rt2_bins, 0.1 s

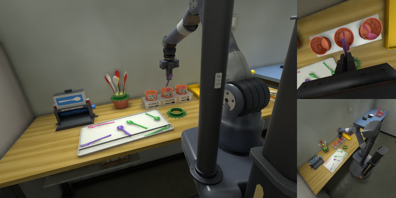R 578 151 191, 14 3 -99, 21 -98 0, 7. Base. Camera -375 298 468, 92 0 -39, -4 -99 -9

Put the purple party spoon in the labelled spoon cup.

0 128 128 128 128 128 128 243 128 128 128
